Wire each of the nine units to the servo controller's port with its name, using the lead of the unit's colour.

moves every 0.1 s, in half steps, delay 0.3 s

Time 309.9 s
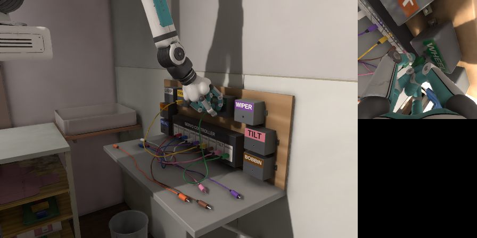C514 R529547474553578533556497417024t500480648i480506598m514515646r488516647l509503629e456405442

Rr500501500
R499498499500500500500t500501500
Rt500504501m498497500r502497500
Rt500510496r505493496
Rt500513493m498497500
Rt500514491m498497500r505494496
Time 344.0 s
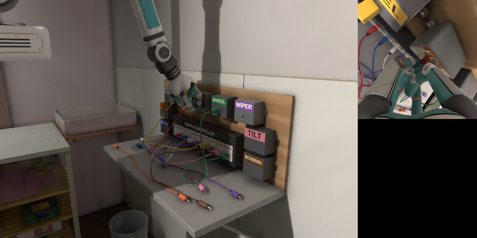C514 R514548501549582530551500414015t500494642i480506598m506519649r486516646l510503629e447404460

R499496496
R496496496
R495496494
hold
hold
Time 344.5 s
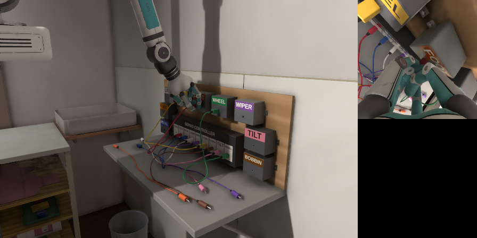C514 R514548501550581530551500414015t500494643i480506598m507519650r487515646l510503629e447404460

Rt500495499m502494497r506495500
Rt500485503m506493497r507495500
Rm510491497r508495500
Rt500486502m508489496r508495499
R500496500t500498498m504487494r510493496
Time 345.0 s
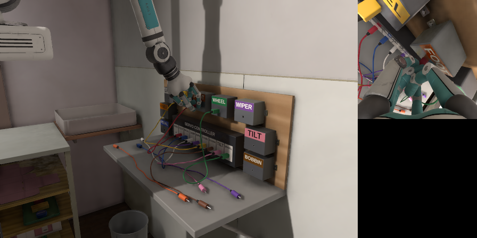C514 R513548500550581530551500414018t500488643i480506598m510518649r489514648l510503629e447403460

Rt500503498m496487493r510492494
Rt500503500m489488492
hold
Rt500500501m489503500r499501498
Rm486503500r498505500
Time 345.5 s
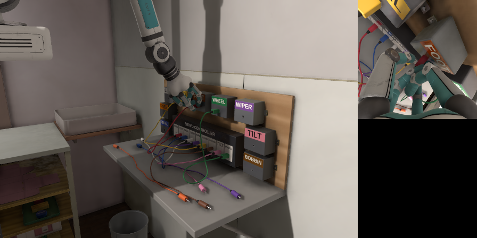C514 R513548499550581530551500414020t500481644i480506598m517511647r492511648l510503629e447403460

Rm485502499r498508500
Rm484500497r503505498
R499498496m489495495r507500496
R501490486m497491494r506495497
R501478477m504492497r504495499
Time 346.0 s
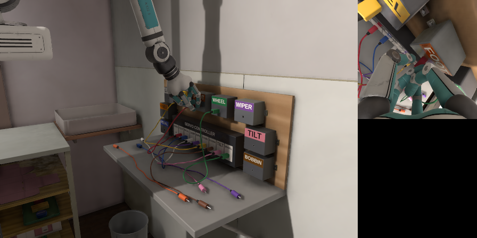C514 R513547500550581531552500414023t500480645i480506598m503518648r489517648l510503629e447403460

R497472476500504500500t500500501m506497499r502496500
Rm505502501
Rm504503502
hold
hold
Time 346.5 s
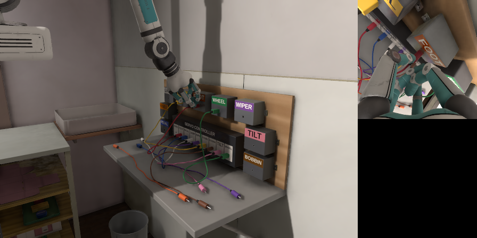C514 R513543496551581530550500414016t500480646i480506598m507511645r491512646l510503629e445399457

hold
R491482487500502500500
R479468474499508499500t500499500
R458470454499518499500
R439484436499526499500
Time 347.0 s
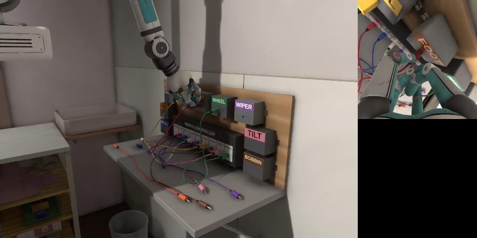C514 R512543496551581529550500413018t500480646i480506598m509513647r492512646l510503629e445398457

R428494427497530497500
R425502427497530497500
R424508426497532497500
R427510423497532497500
R431516422496532498500
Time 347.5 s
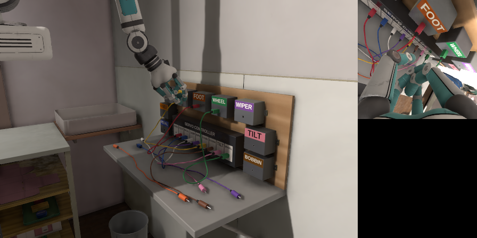C514 R497539480557580516529498404018t500479646i480506598m509513647r492512646l510503629e437390455

R439522418496532498500
R450532416497532497500
R466540412497532497500
R486550413496532498500
R504558415496534498500
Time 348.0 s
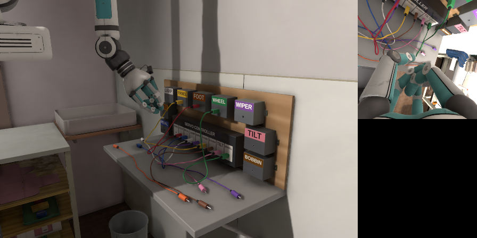C514 R480543461561579498502495400018t500479646i480506598m509513647r492512646l510503629e436391458

R522564423497532497500
R533568429497532497500
R537572437497532497500
R536576445497532497500
R530578456497530497500
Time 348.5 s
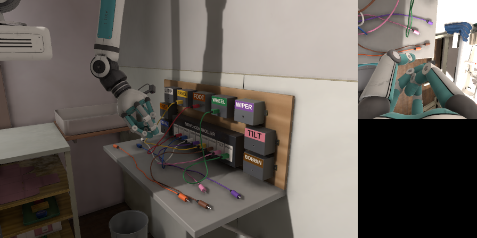C514 R481561437558578475470493405018t500479646i480506598m509513647r492512646l510503629e454411456

R523576466497526497500
R515568475499522499500
R509560483499520499500
R505550490499514499500
R503542494
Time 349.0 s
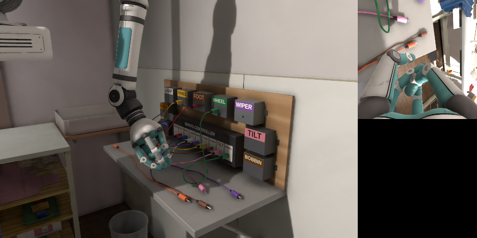C514 R489581425551576459446491416018t500479646i480506598m509513647r492512646l510503629e465432454

R500528497500502500500
R499518499
R500508500
hold
hold
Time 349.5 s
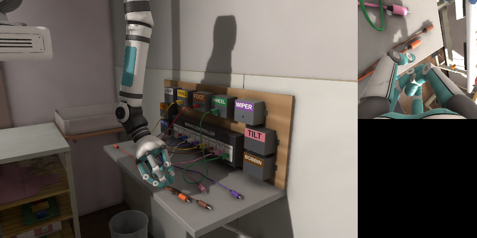C514 R489591423548575455440491421018t500479646i480506598m509513647r492512646l510503629e467443455

hold
R516504494
R535508487499500501500
R542514483
R539520486
R527522491
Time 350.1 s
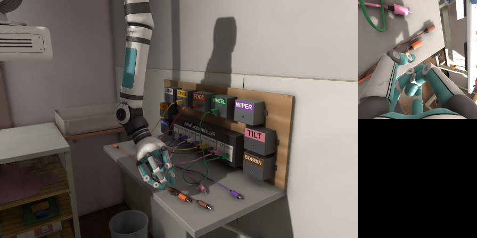C514 R492593423548575455440491420018t500479646i480506598m509513647r492512646l510503629e468444452

R514520495
R506512497500500500500
R500508497
R499504499
R500504500
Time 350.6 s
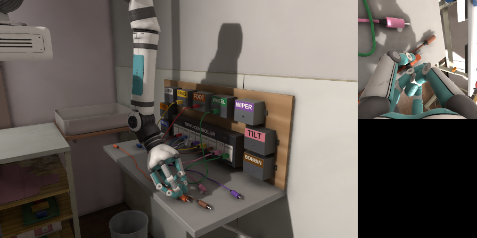C514 R500598420548575454440490421018t500479646i480506598m509513647r492512646l510503629e470449449

R501502501
R501500501
R500502500
R499502499
R497502497
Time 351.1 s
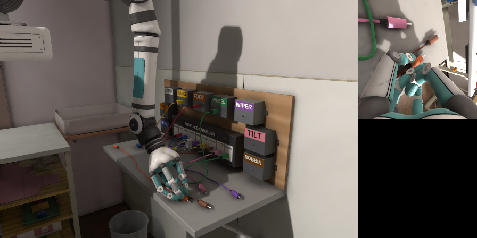C514 R500599421548575454440490421018t500480646i480506598m509513647r492512646l510503629e470451449

hold
Rr500499501
hold
Rt500500501r500498501
R496502496r499499500
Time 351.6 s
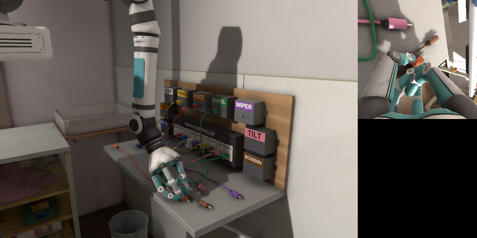C514 R500600421548575454440490421017t500480646i480506598m509513647r492512646l510503629e470451449

R493502493r498500500
R492502491r497501500
R492504491t500501499r499501500
R493504493r500501500
Rr500502501
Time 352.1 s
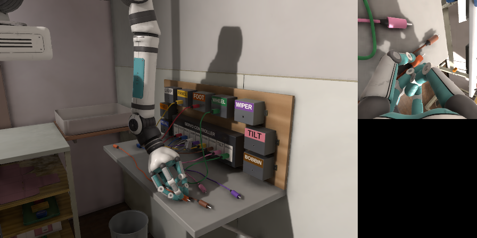C514 R500599421548575455440491420017t500480647i480506598m509513647r492510647l510503629e470451449

Rr500503501
Rr500504501
Rt500500501r498504502
Rr496504502
Rt500501500r494503503
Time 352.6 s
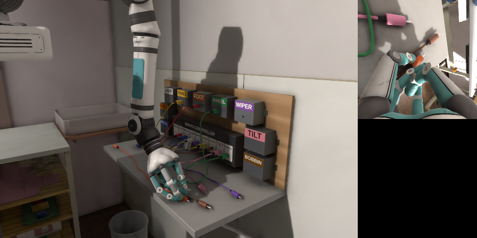C514 R499600420548575455440490421016t500480646i480506598m509513647r493511646l510503629e470451448

Rt500502498r493502503
Rt500501498r492501503
Rt500500499r492500502
Rt500499501
Rt500498501r492501502
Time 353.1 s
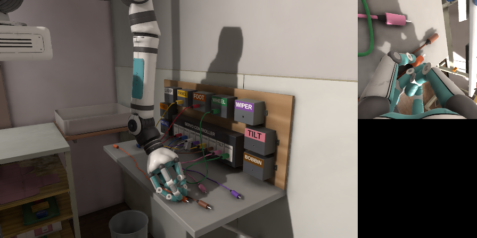C514 R499600420548575454440490421016t500482645i480506598m509513647r493512647l510503629e470451448

Rt500503502r495500501
Rr501494499
Rt500505501r503492496
Rt500508499
Rt500509498r503494496
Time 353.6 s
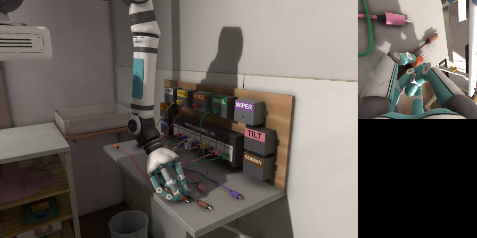C514 R499600420548575454440490421016t500482647i480506598m509513647r493512646l510503629e470451448

Rt500509497r502493496
hold
Rt500507496
Rr503492495
hold
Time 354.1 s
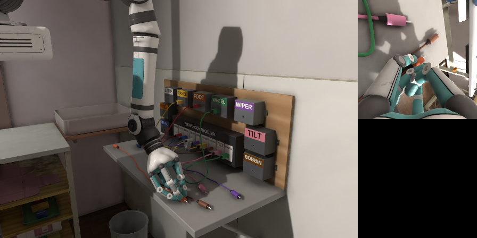C514 R499600420548575454440490421012t500486648i480506598m509513647r494511646l510503629e470451448

hold
R497498497
R497496497
R499492499
R499488499
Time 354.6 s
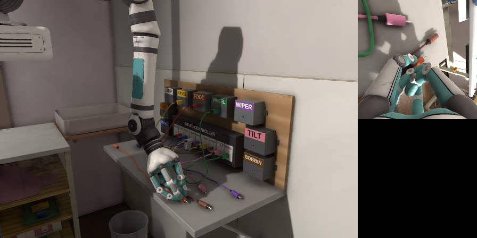C514 R499600420548575454440490421012t500486648i480506598m509513647r494511645l510503629e470451448

hold
hold
hold
R501476501500498500500
R503452506500496500500
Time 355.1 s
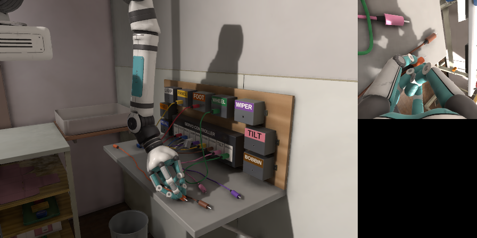C514 R499598420548575454440490421012t500486648i480506598m509513647r494511645l510503629e470449448

R499432511500490500500
R495420515499482501500
R485412525497478500500
R471414537497476500500
R455426549499476501500
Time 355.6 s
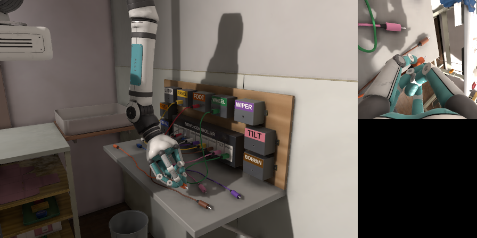C514 R499585422551575458447489416012t500486648i480506598m509513647r494511645l510503629e468436448

R444438557497476500500
R435456562499474499500
R429470565500474500500
R428478566499476501500
R429484570497476500500
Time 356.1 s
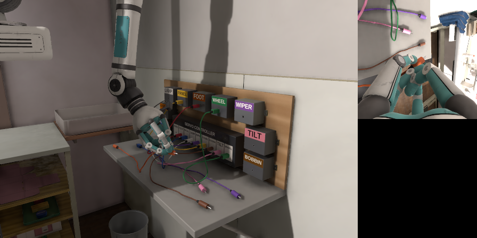C514 R487567437560574470467488406012t500486648i480506598m509513647r494511645l510503629e457419459

R432490573497474500500
R434492576499474501500
R438494578500476500500
R441496578500476500500
R444500581499476501500
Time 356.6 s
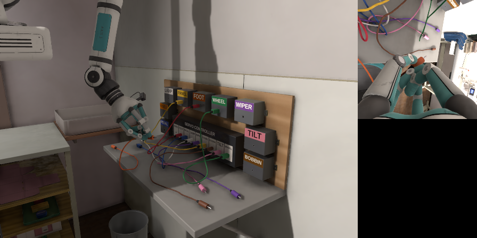C514 R469563458565574483491485402012t500486648i480506598m509513647r494511645l510503629e440416480

R447502584499474501500
R448502585499474501500
R450504584499476501500
R452506587500476500500
R458508587500474500500
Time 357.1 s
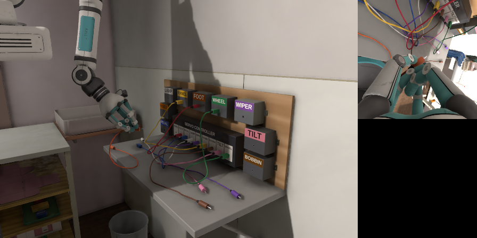C514 R456563479567574496511484402012t500486648i480506598m509513647r494511645l510503629e422416493

R466510590499474501500
R476514592499474501500
R496518593499474501500
R520522587499476501500
R551526570500476500500
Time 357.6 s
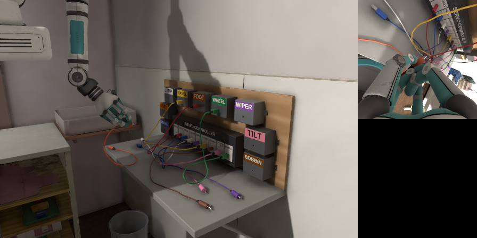C514 R445565504566574510534482407012t500486648i480506598m509513647r494511645l510503629e405417500

R574530551500474500500
R587530539500474500500
R589530532499474501500
R584532524499476501500
R576530518500478500500
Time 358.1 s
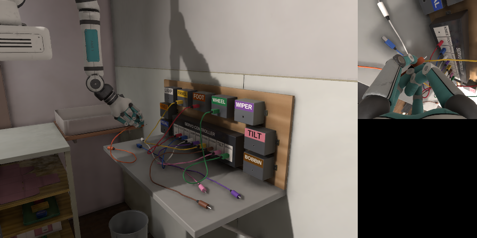C514 R459574526562575525556481419012t500486648i480506598m509513647r494511645l510503629e416425500

R566526513500482500500
R555522510500486500500
R544520506500488500500
R537514504500492500500
R524510502500496500500
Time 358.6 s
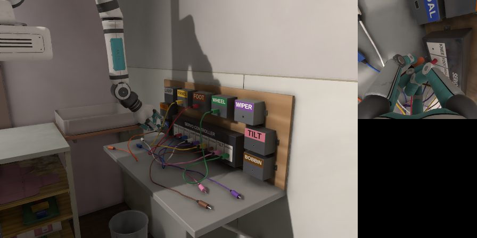C514 R478582531556575535570480431012t500486648i480506598m509513647r494511645l510503629e433434494

R515504502
R507502499
hold
hold
hold
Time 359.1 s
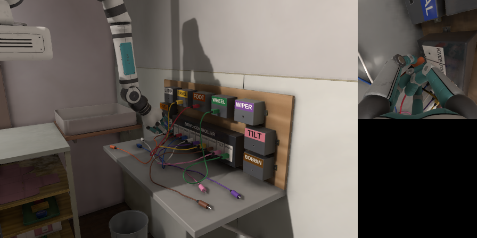C514 R484585533554575537573480434012t500486648i480506598m509513647r494511645l510503629e437438492

hold
hold
hold
R507494505500498503500
R512492510497498506500
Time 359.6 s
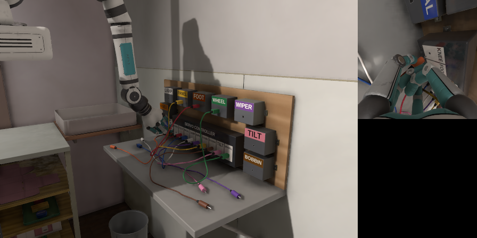C514 R484585533554575537573480434012t500486648i480506598m509513647r494511645l510503629e438438492

R512494508
R507500502
R506502497
R506500497501498499500
R504500499504496496500
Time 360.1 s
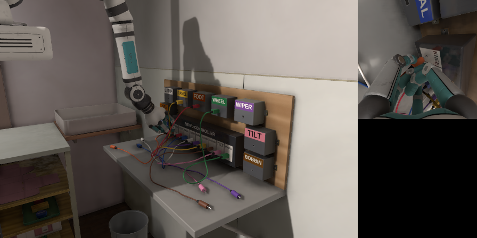C514 R487585534552577536574481435012t500486648i480506598m509513647r494511645l510503629e438437491

R501500499505494493500
R504498502501498499500
R507494505497504506500
hold
hold
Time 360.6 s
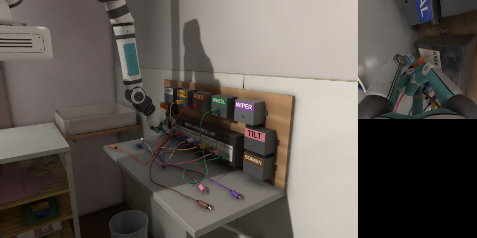C514 R488585535553575539575480437012t500486648i480506598m509513647r494511645l510503629e439439491

hold
R504498502
R508498503
R511498506
R511496506
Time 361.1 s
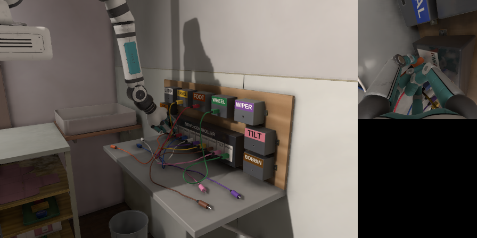C514 R489585535552577537574481436012t500486648i480506598m509513647r493510645l510503629e439438491

hold
R507496502
hold
hold
Rt500493501m502503500r498503500
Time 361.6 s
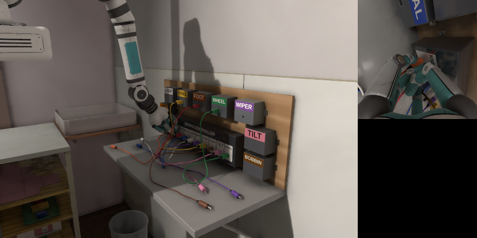C514 R490585536552577537574481436013t500485648i480506598m509513647r492509645l510503629e440438491

hold
Rt500493501m502503500r499504500
Rt500493501m504504501r499504500
Rt500497500m505504502r498504500
Rt500500499m507504502r497504501
Rt500503498m508504503
Rm509504503
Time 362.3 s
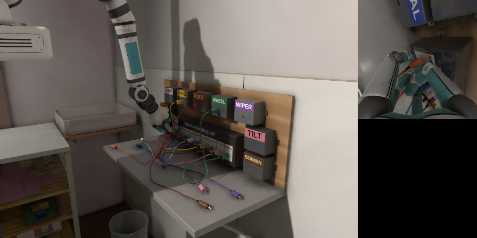C514 R490585537552577537574480436020t500477649i480506598m508513645r491512645l510503629e440439491

Rt500502499m509504503
Rt500500501r499500500
R504496502500500500500
Rt500499501m508505504
Rm508505503
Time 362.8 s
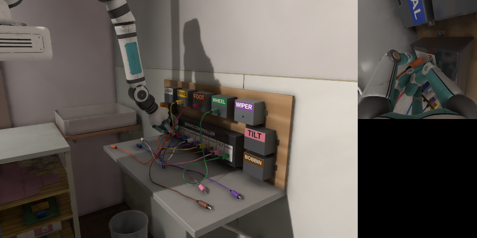C514 R490585536552577537574481435023t500479648i480506598m510513645r488516645l510503629e440439491

R503496500501502501500
R501500499505512506500m507505503
R500502497509522510500m507506503
R497504497511526515500m505507503
R496504496512526516500m503508502
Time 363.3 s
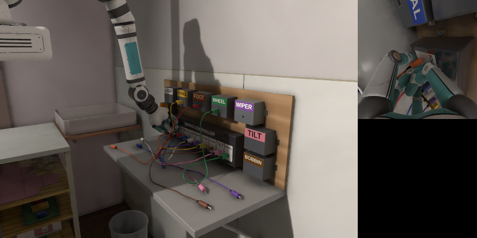C514 R490585536552577535571483432024t500478649i480506598m512513646r488516645l510503629e439439491

R495504494512526513500m500507502
R495504494511526512500m497503500
R496502496508516509500m497497499
Rm498495498
hold
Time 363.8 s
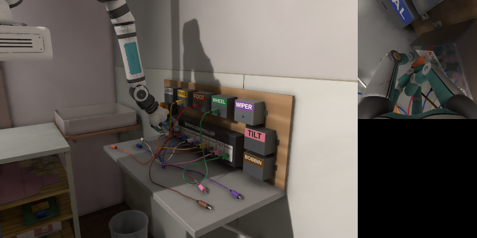C514 R489587536551580531556497417029t500478649i480506598m515522649r488516645l510503629e439439491

R499498496500500500500m499497499
Rt500504501m498497500r503497500
Rt500513494m498497500r505495497
Rt500516492m498497500r505494497
Rt500515491m498497500r505494496
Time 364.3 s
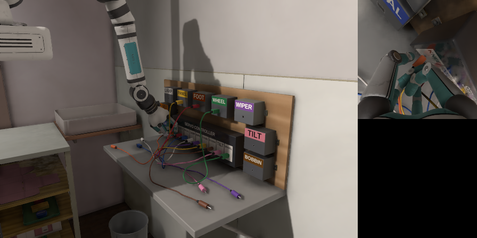C514 R489587535550581531552500415025t500478649i480506598m512517647r488515645l510503629e439439492

Rt500515490m498497500r504494496l499500501
Rt500514490m498497500r504493496l498499502
Rt500514490
Rt500512494m499496500l496498504
Rt500512494m500495500
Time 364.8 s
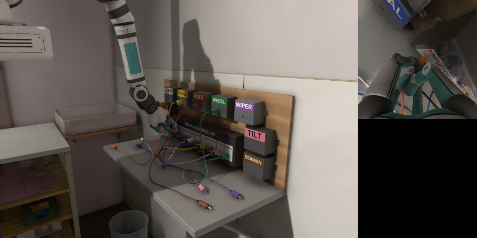C514 R489587536550581531552500415014t500490645i480506598m510515648r492514644l510503629e439439492

Rm501494499l495497505
hold
hold
hold
hold
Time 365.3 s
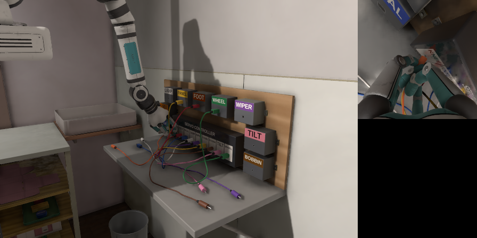C514 R489587536550581531552500415014t500490645i480506598m510515649r491514645l509502630e439439492

R501498499
hold
hold
R503496500l501502499
R503494506l501503498
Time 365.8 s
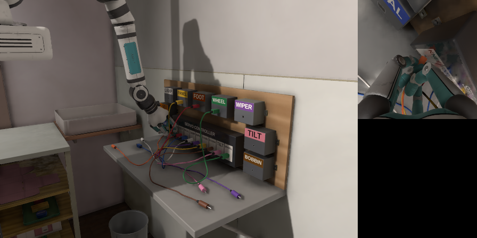C514 R489587536550581531552500415014t500490645i480506598m510515649r491514645l509502630e439439492

R504494507l501505498
R508494509
R511494509m502493498l500500501
R512494510l500498501
R515494511
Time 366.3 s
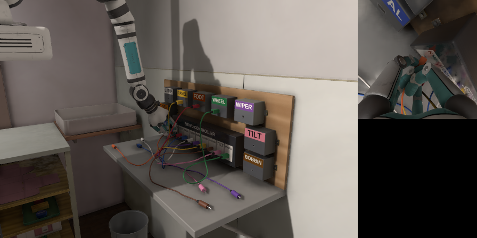C514 R489587536550581531552500414014t500491645i480506598m509516649r490515645l509506629e438439492

R516494512
hold
hold
hold
R514492506
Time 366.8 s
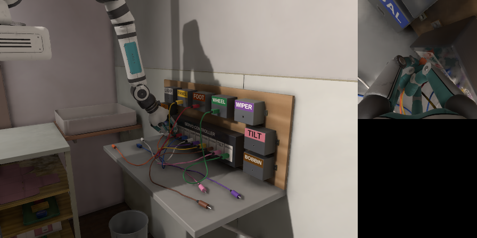C514 R489587537550581530552500414014t500492644i480506598m507517649r488515646l510504629e438439492

hold
R515492508
R518492511
R522492512
R525492515
